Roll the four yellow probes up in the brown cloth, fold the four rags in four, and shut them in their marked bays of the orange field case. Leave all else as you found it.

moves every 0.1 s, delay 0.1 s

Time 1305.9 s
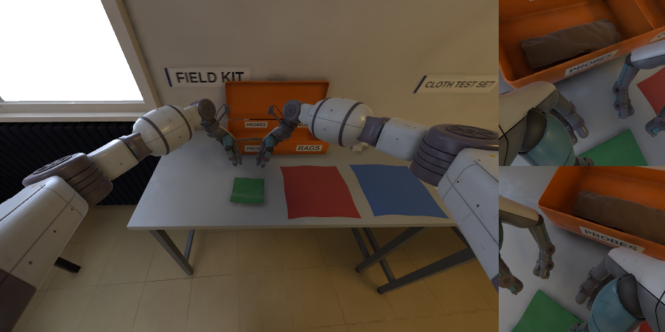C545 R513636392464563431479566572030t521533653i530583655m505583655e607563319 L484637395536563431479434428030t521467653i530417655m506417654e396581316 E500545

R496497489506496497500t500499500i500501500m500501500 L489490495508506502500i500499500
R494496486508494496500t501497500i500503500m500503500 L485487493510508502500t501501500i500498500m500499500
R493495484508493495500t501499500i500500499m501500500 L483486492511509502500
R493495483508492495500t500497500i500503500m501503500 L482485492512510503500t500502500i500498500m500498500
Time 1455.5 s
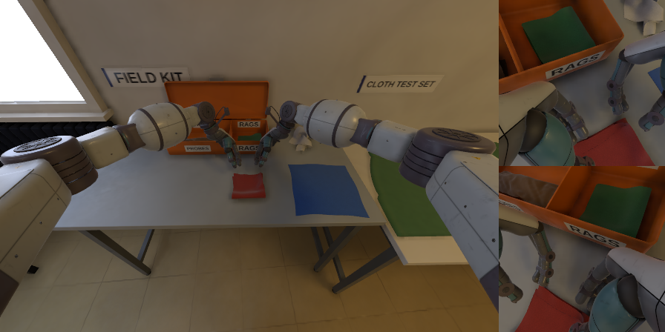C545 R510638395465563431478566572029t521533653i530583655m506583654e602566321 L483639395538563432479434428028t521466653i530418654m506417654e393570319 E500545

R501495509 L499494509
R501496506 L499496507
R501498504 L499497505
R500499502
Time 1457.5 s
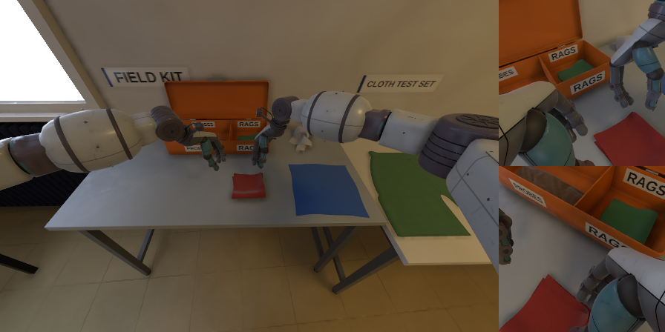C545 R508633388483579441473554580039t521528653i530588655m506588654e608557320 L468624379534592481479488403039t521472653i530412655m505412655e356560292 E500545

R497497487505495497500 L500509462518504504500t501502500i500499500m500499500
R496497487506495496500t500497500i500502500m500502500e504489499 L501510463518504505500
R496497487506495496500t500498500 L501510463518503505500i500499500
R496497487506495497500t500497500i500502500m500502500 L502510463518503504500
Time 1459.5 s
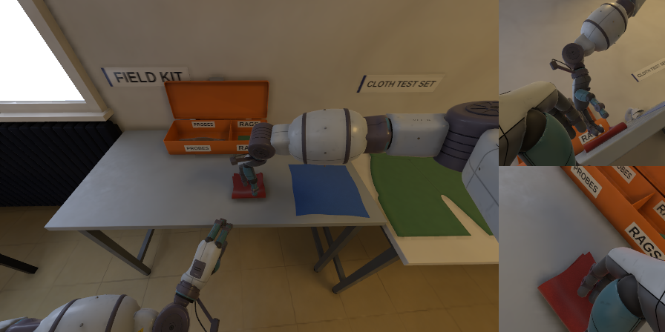C545 R500642362512595470464533588060t521518653i530598655m505598655e610551319 L479652315530550581483587454054t521479653i530405655m506404655e350607241 E500545

R501507500 L509515501506499498500t500507500i500494500m500494500
R500503500 L504508502t500509500i500491500m500491500
L502504501501500500500
Lm500497500
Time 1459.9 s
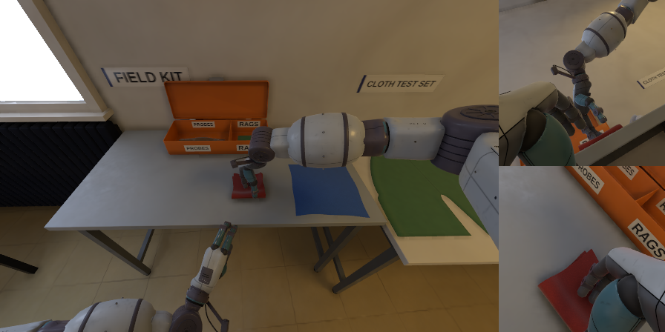C545 R500645362512595470464533587060t521518653i530598655m505598655e609553319 L483657316530542585486591460069t521487653i530397655m506397655e356615241 E500545

hold
hold
R500501500
R500502500
R500503500
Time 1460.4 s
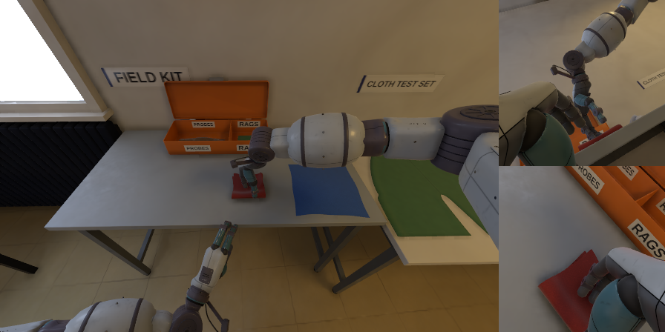C545 R500645362512595470464533588060t521518653i530598655m505598655e609553319 L483657316531542585486591460073t521489653i530395655m506395655e356615241 E500545

R500503500
R500503500
R500503500
R500503500
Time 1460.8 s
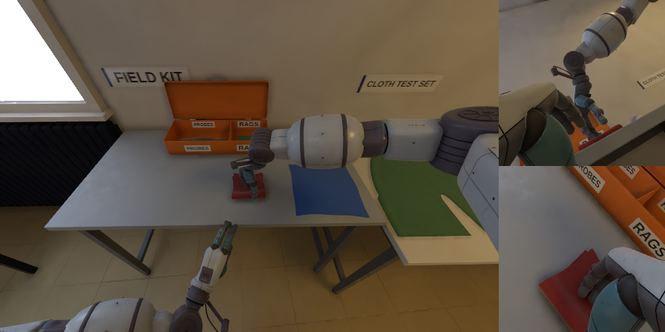C545 R500646362512595470464533587060t521518653i530598655m505598655e609553319 L483657316531542585486591460073t521489653i530395655m506395655e356615241 E500545

R500503500
R500503500
hold
R500502500
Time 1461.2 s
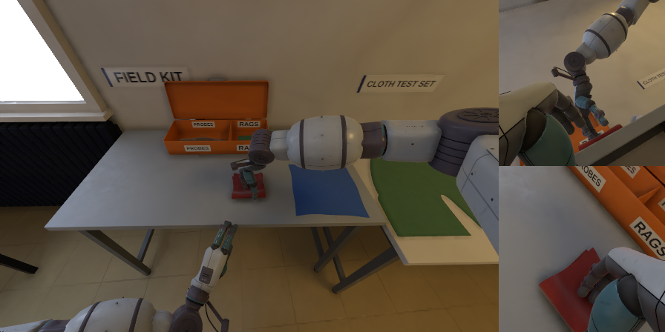C545 R500647362512595470464532588060t521518653i530598655m505598655e609554319 L483657316531542585486591460073t521489653i530395655m506395655e356615241 E500545

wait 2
L500500500
Rm501500500
R500502497
R500502495i499501499
R500502491
R501502488
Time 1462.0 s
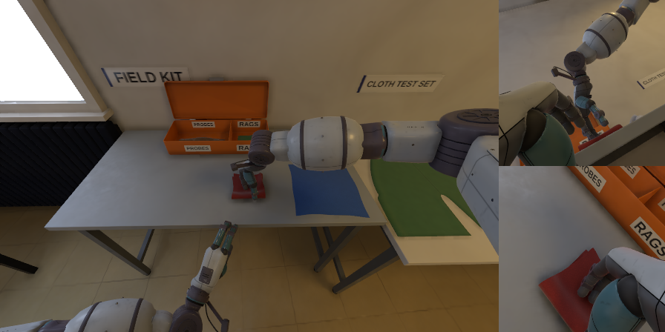C545 R500647362512595470464532588060t521518653i530598654m506598654e609554319 L483657316531542585486591460073t521489653i530395655m506395655e356615241 E500545

R501502485
R501502483i500501501
R501502481i501501501
R501502481m499500500
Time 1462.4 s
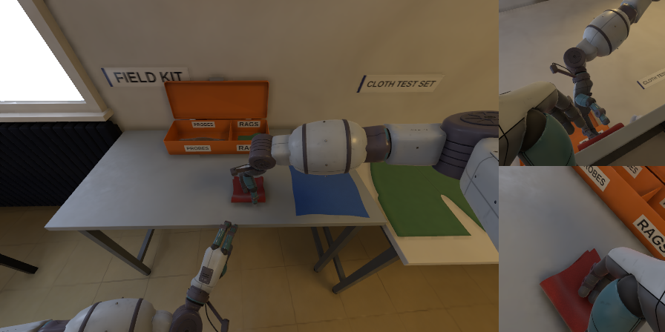C545 R500647356512595471464532588060t521518653i529598654m506598654e611555318 L483657316531542585486591460073t521489653i530395655m506395655e356615241 E500545

R500503481
R500503481
R500502480
R501502481
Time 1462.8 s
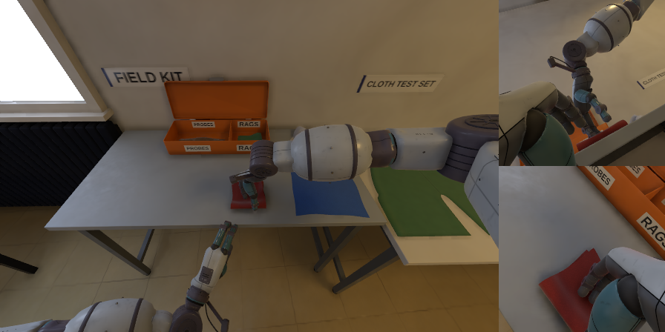C545 R500647349512595471464531588060t521518653i530598654m505598654e613556317 L483657316531542585486591460073t521489653i530395655m506395655e356615241 E500545

R501503481
R501503481
R501503481
R501503481m501500500
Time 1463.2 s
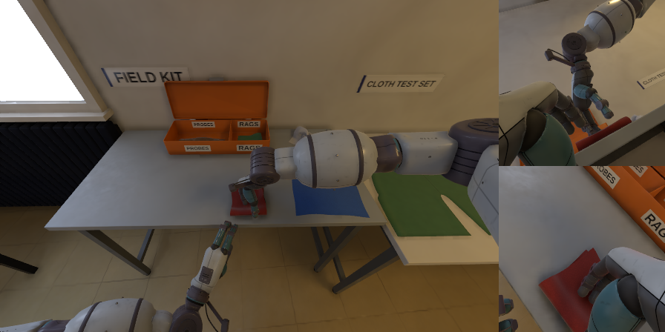C545 R500647342512595471464531588060t521518653i530598655m505598654e615558316 L483657316531542585486591460073t521489653i530395655m506395655e356615241 E500545

R501502481
R501502480
R501503481
R501503481
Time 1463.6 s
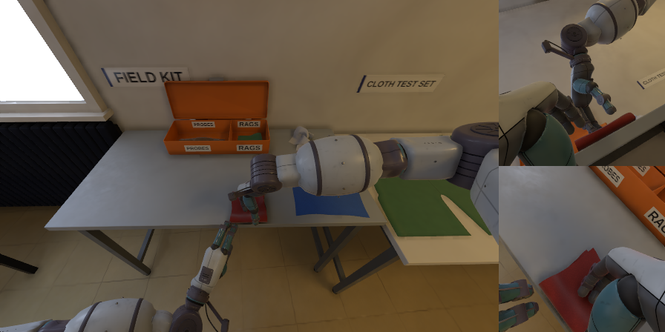C545 R500647334512595471464531588060t521518653i530598655m506598654e617559314 L483657316531542585486591460073t521489653i530395655m506395655e356615241 E500545

R501502483
R500502485498499499500
R500503490
R500503492
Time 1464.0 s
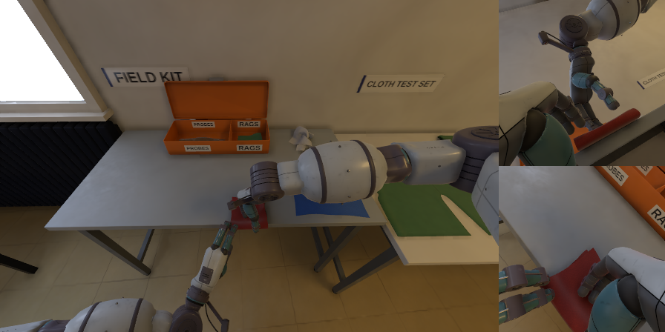C545 R500647328512595471464532588060t521518653i530598655m506598654e617560314 L483657316531542585486591460073t521489653i530395655m506395655e356615241 E500545

hold
Rm499500500
hold
hold
R500500500500500500500
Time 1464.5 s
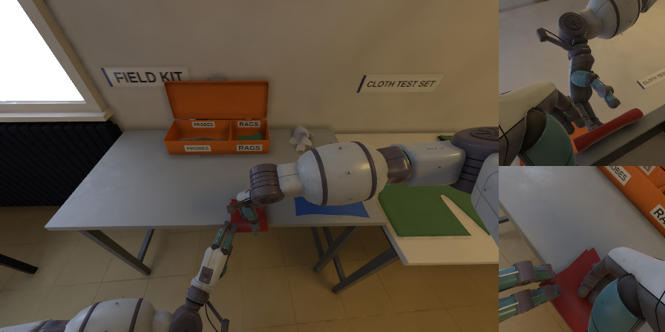C545 R500647327512595471464532587060t521518653i530598654m505598654e617561314 L483657316531542585486591460073t521489653i530395655m506395655e356615241 E500545

R501497500t500501500i500500501
R503493500t500502500i500498500m500498500
R505485501502501500500t500503500m501499500
R507479501505501501500t501509500i500494499m501497500
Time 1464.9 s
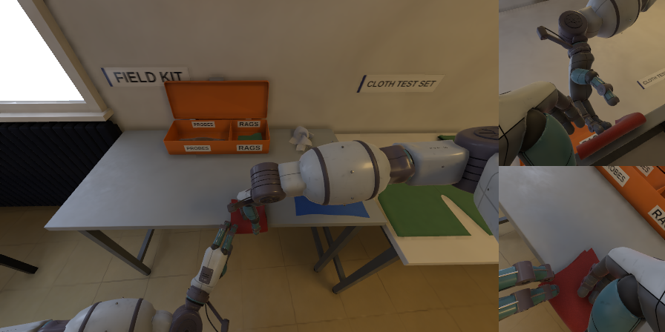C545 R501644327512595472464531588057t521519653i530596655m506597654e619559313 L483657316531542585486591460073t521489653i530395655m506395655e356615241 E500545

R510483499510501504500t500502500i500497500
R513491498514501505500t500503500i500498500e524500483
R515497497516501506500t500509498i500493499m500496499
R515498498517501507500t500502500i500498500m500497500
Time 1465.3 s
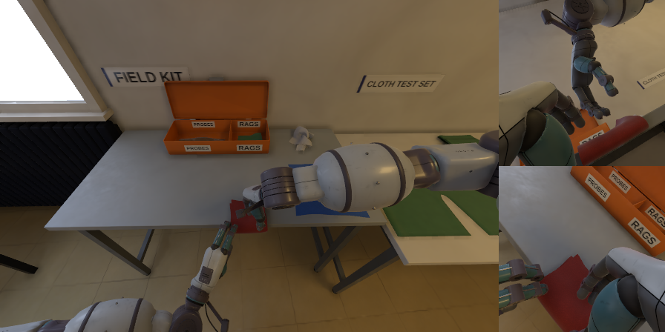C545 R505639327506599486464515592049t522524653i530593654m506595654e625558308 L483657316531542585486591460073t521489653i530395655m506395655e356615241 E500545

R515500497517501507500i500499500m500499500
R515500497517501506500t500504500i500497500m500498500
R514500497517501506500t500500501i500499500m500498500e523515473
R513501496517501506500t500504500i500498500e521516472
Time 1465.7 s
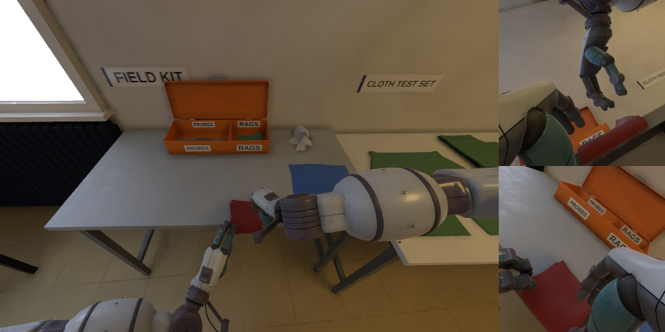C545 R510639327497599510465490593040t522529653i530588654m506591654e635564298 L483657316531542585486591460073t521489653i530395655m506395655e356615241 E500545

R510503493517500506500t499497500i500502500e517520473
R505506490517500507500e513525475
R502508488517500507500
R500507487517500506500t500498500
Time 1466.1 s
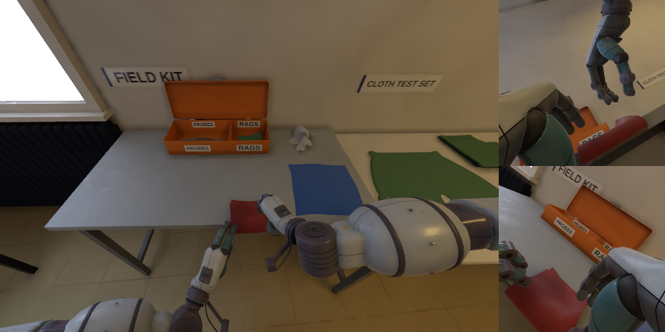C545 R513639325488594533467465588043t521527653i530590654m506590654e642571287 L483657316531542585486591460073t521489653i530395655m506395655e356615241 E500545

R499508486517500506500
R498509486518500506500t500498500i500502500m499502500e501529481
R498510486518500507500e499528483
R498512487518500507500t500498500i500502500m500502500e496527485
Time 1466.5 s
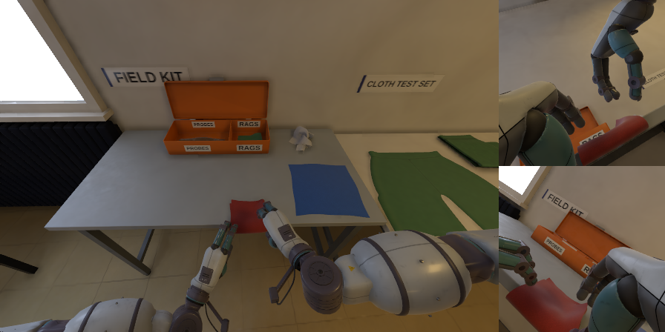C545 R513641321481582554471442577046t521525653i530591654m506591654e644583279 L483657316531542585486591460073t521489653i530395655m506395655e356615241 E500545

R496517488517500506500t500496500i500504500m500504500
R495520489517500506500t500498500i500502500m500502500
R494523490517500506500t500495500i500504500m500504500
R494524493517500506500t500498500i500502500m500501500e483530496
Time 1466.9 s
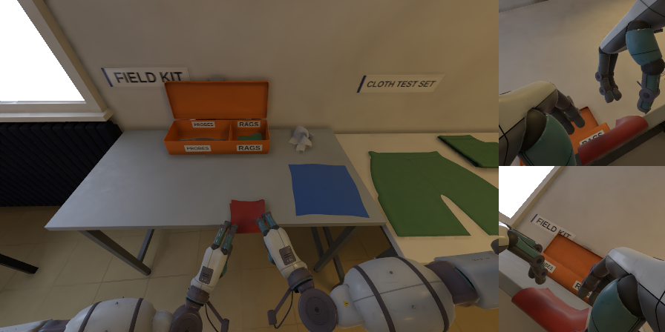C545 R511647317474564572478424560052t521522653i530594654m506595654e641594274 L483657316531542585486591460073t521489653i530395655m506395655e356615241 E500545

R494523499515500506500t500495500i500505500m500504500e482525501
R495521507513499505500t501498500i500501500m500501500
R497516510509500503500t501496500i500504500m500504500
R499511509506500502500t500493500i500506500m500507500
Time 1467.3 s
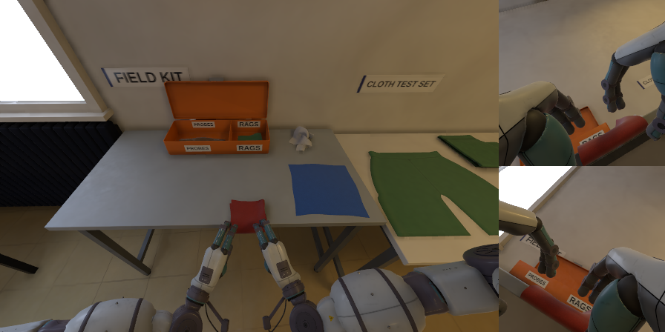C545 R509654318469546583484411543059t521518653i530598654m506598654e635604273 L483657316531542585486591460073t521489653i530395655m506395655e356615241 E500545

R499506505t500493500i500507500m500507500
hold
hold
hold
R500500502 L502500502
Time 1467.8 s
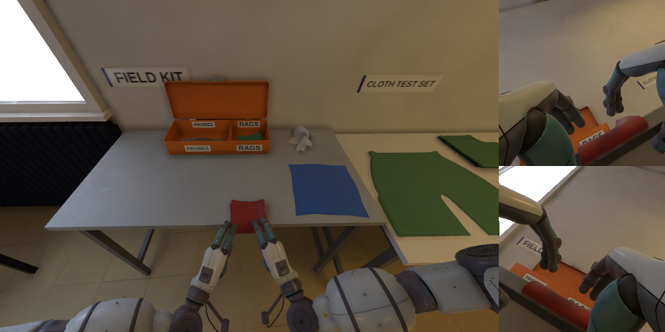C545 R508656320469543585485410540073t521511653i530605654m506605654e633607273 L483657316531542585486591460073t521489653i530395655m506395655e356615241 E500545

R500500504501500500500 L504500503
R500500505 L505500504
R500501505502500501500 L506501504
R500501505 L506500505
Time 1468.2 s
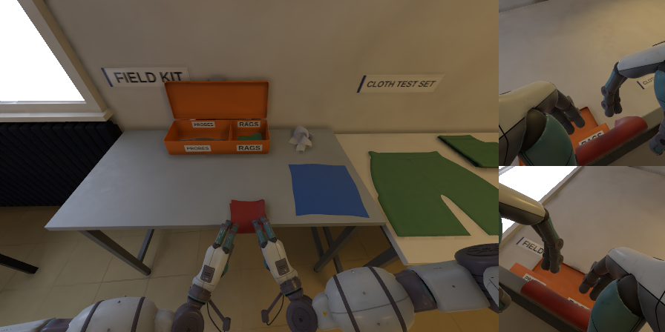C545 R508656321469542585485409539074t521511653i530605654m506605654e632607274 L484657317531542585486591460073t521489653i530395655m506395655e357616242 E500545

R500501505502500500500 L505500504501500500500
R500500505 L505500504
R500500505501500501500 L505501504
R500500505501500501500 L506500505
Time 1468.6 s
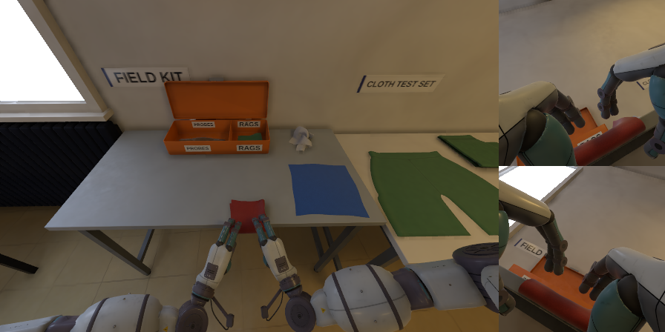C545 R508656324468540586486408537074t521511653i530605654m506605654e632607274 L486657319531541586486591461073t521489653i530395655m506395655e359618243 E500545

R500501505502500501500 L505500505t500501500m500499500
R500501505m500501500e497500505 L504500505501500499500
R500501505501500500500 L503501506
R500500505501500500500 L502501507
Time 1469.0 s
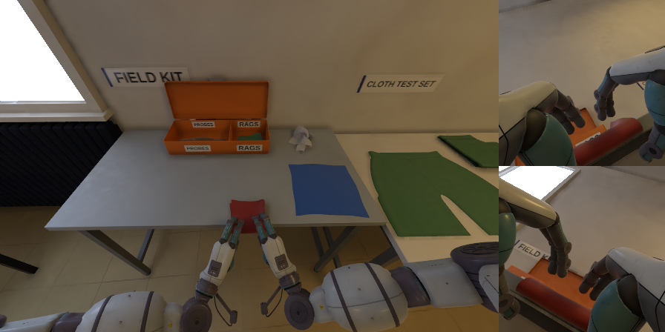C545 R508656326468537587487407535074t521511653i530605654m506605654e631607276 L488657321531540586486591462074t521489653i530395655m506395655e361620244 E500545

R500499505502500501500t500502500i500498500m500498500 L501500507501500500500
R500499505t500504500i500497500m500499500 L500500506502500499500
R500499504t500509500i500495500m500498500 L499501506502500499500
R500497502t500503500i500497500m500498500 L499501507502500499500
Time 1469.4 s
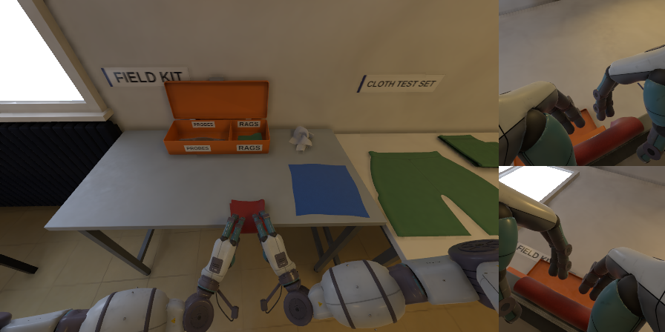C545 R508656328467536588488407533071t521512653i530604654m506605654e630607276 L489657323531539587487592463074t521489653i530395655m506394655e362620245 E500545

R501496500t500504500i500495500m500494500 L500501507502500500500
R501496498t500504500i500495500m500495500 L500501507502499500500
R501496497499500499500i500495500m500495500 L500501507t500498500i500502500m500502500
R500497497498500499500t500503500i500496500m500495500 L499499506501500499500t500499500i500501500m500501500
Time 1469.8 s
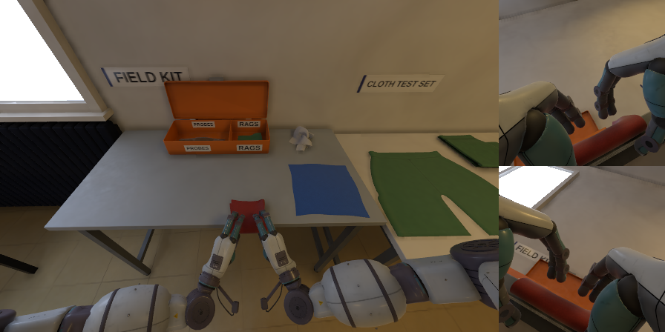C545 R508655328467536588488407533060t522518653i530598654m506600654e631606276 L489657326531536588488593466074t521489653i530395655m506394655e363621246 E500545

R500497498498500499500t500503500i500496500m500495500 L499497505t501493500i500504500m500502500
R500498498498500499500t500503500i500496500m500495500 L499496501t500499500i500501500e498496504
R500498499498500499500t500503500i500496500m500495500 L499495498499500501500t500497500i500504500m500505500
R500498499498500500500t500503500i500497500m500496500 L499496496498500501500t500495500i500505500m500508500
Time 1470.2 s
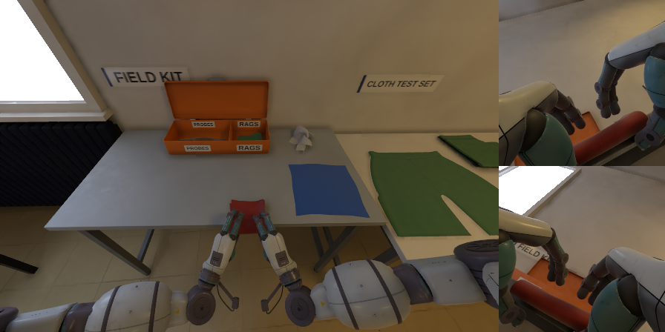C545 R508654327468539586486408536049t522523653i530592654m506593654e633605275 L488656328531535588488594467068t522486653i530398655m506397655e363620248 E500545

R500498499498500500500t500504500i500497500m500496500 L500497496497500501500t500491500i500506500m500510500
R500498499498500499500 L501496497497500501500t500490500i500505500m500505500
R500498500498500499500t500504500i500497500m500497500 L500497498t500491500i500505500m500505500
Rt500501500i500500501m500500501 L500497499498500501500t500497500i500505500m500505500
